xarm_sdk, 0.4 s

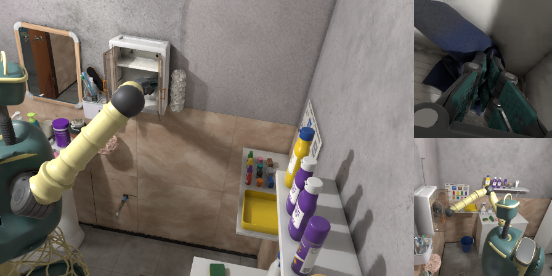R 798 190 1364, 95 30 -1, 1 0 100, 5. Base. Camera 15 -1268 2110, 52 65 -55, 82 -57 11
arm.set_servo_cartesian([797.7, 189.9, 1364.1, 90.5, 0.1, 107.3])
arm.set_gripper_position(40)
base.move(0.0, 0.0, 0.0)

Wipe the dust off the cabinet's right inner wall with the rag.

arm.set_servo_cartesian([807.1, 193.5, 1400.1, 81.8, 0.1, 109.1])
arm.set_gripper_position(32)
